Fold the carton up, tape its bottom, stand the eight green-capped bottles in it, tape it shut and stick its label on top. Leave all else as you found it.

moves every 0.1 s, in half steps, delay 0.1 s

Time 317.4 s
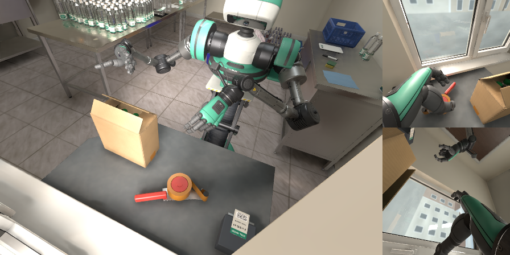C546 R428586400457500410588477458096t515465608i521629607m504629609r487631605l470624585e460634514 L504609363444581515538508592047t515484625i524423625m507423625r490460566l479461560e617611383

R511504491504502496500 L520494496498500498500
R528514478513506489500 L553488492497502494500
R549526460524510478500e469444534 L589480487495502490500
R571538446533512471500e451412532 L616476483495504488500
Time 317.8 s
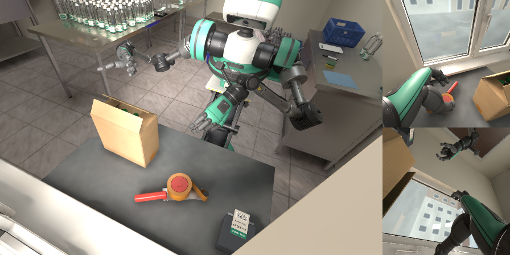C546 R431588397455508411586476455096t515464607i521630607m504630608r487631604l470624585e459632515 L510608362446583514538509592047t515484625i524423625m507423625r490460566l479461560e621611383

R582544436537514467500e450420498 L624474482493504487500
R584548435537514465500e462460455 L620476484495506488500
R578548432537516463500e475492418 L616476481495506488500
R578554428541518459500e485512388 L620478478493506485500
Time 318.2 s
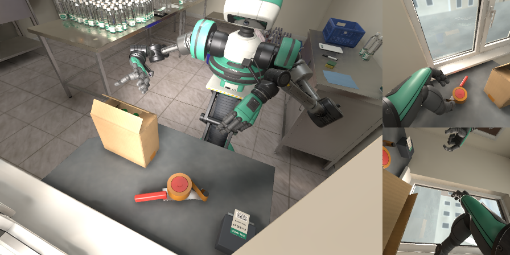C546 R447598385452540421574470440096t515464607i521630607m504630608r487631604l470624585e450618515 L534603359454588512542510590047t515484625i524423625m507423625r490460566l479461560e639606386

R582552425543518459500e501524366 L625480470491506483500
R589554423544518457500e518530351 L626490460490508481500
R591556423543516459500e532526354 L621496450488510481500
R586566425541516461500 L614508437486512481500
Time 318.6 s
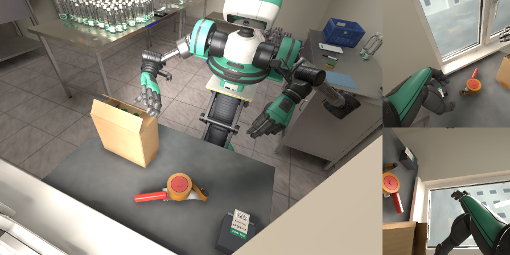C546 R463611372460572444558472423096t515464607i521630607m504630608r487631604l470623585e450622490 L559601352465593507547511588047t515484625i524423625m507423625r490460566l479461560e657600394

R580574428539514463500 L606516429486514481500
R572586436537514467500 L603520424484514479500
R565596443533512469500 L594522428484514481500
R558604449528512472500 L579516440485512483500
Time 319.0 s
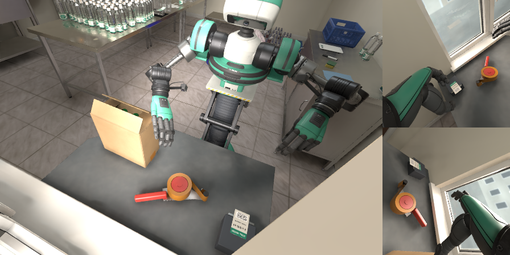C546 R479627359475592470544483412096t515464607i521630607m504630608r487631604l470623585e459625467 L581604338478598500556513582047t515484625i524423625m507423625r490460566l479461560e667596402

R554608452526510474500 L556514456489508487500
R550610454526510476500 L528506478
R548610456524510476500
R543610459522510480500
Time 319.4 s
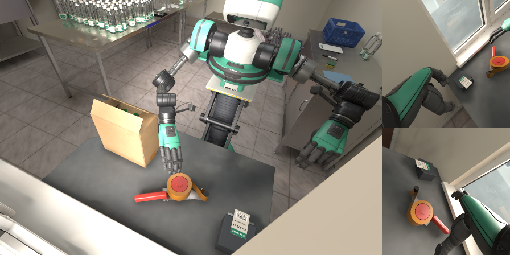C546 R490649350491599490534494406096t515464607i521630607m504630608r487631604l470623585e469629456 L591606330485599495561514578047t515484625i524423625m507423625r490460566l479461560e670595405

R535606467517506483500
R520592482
R506570495
R500538502
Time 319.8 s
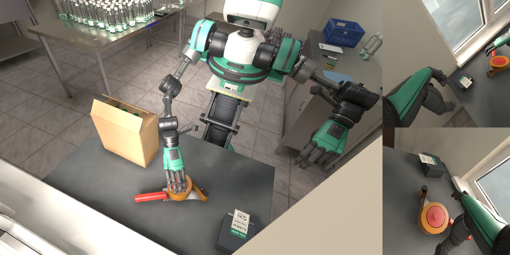C546 R496669345500600501531501405096t515464607i521630607m504630608r487631604l470623585e478631450 L591607330485599495561514578047t515484625i524423625m507423625r490460566l479461560e670595405

L500498502
hold
hold
hold
hold
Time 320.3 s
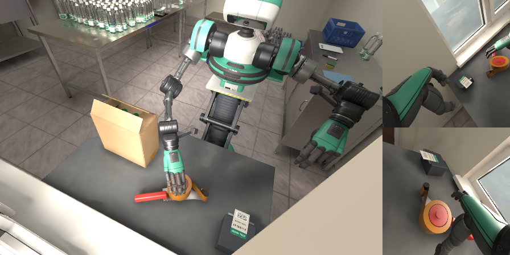C546 R496672345500600500531500405096t515464607i521630607m504630608r487631604l470623585e479632451 L591606330485599495561514578047t515484625i524423625m507423625r490460566l479461560e670595405

hold
R500498498
hold
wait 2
R511516493t500504504i500495504m500496504r500496504l502495505
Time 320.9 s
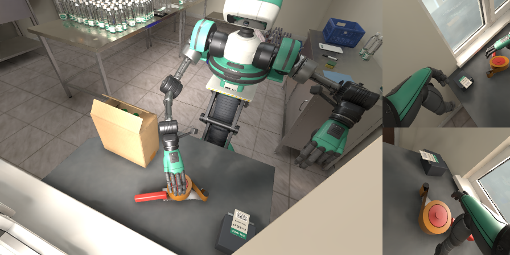C546 R496671345500600500531500405096t515464607i521630607m504630608r487631604l470623585e479632450 L591606330485599495561514578047t515484625i524423625m507423625r490460566l479461560e670595405

R521534484t500505505i500494505m500495505r500495504l502495506
R523548484m500495504r500495504
R515550489t500503503i500495504m500495504r500495504
R506552500t500503502i500496503m500495503r500496504
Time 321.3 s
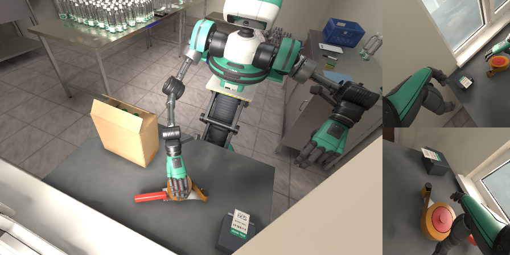C546 R500678342500600500531500405096t515468611i521624612m504625613r487626609l472618591e482632448 L591606330485599495561514578047t515484625i524423625m507423625r490460566l479461560e670595405

R502548504t500503502m500497503r500497503
R498532504i500499500m500501500
Rt500504502i500497501m500499500
R500500500t499500500i500500501m500499500
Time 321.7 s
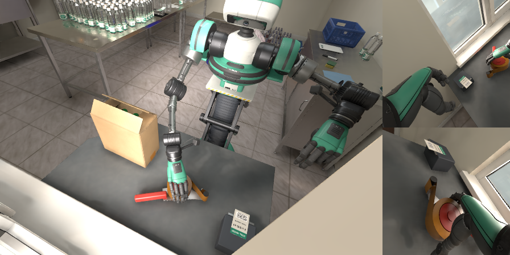C546 R500686343500600500531500405096t515472614i521620614m504623615r487622612l472618591e485634448 L591606330485599495561514578047t515484625i524423625m507423625r490460566l479461560e670595405

Rt500502501i500500501m500498501
Rt500508504i500496502m500497502
Rt485502500i501494504m500494505r500493505l498492507
Rt486510505i501486506m500489505r499485506l498493506
Rt489516505i501494504m500488504r499485506l497489509
